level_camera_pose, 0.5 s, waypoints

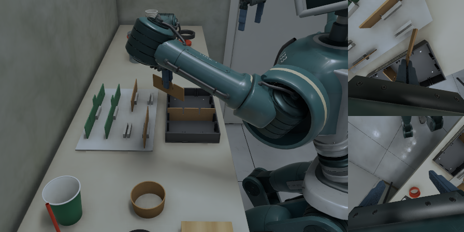R 279 321 1034, 0 100 0, -66 0 -76, 110. L -16 486 870, 3 100 -3, 73 0 69, 2. Base. Camera 573, 1 58 81, 100 -1 0
R570580508500600500434500424110 L496622467503600497573500569002 B500500500

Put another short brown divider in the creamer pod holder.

R570580509 L509622461507600498523500597000
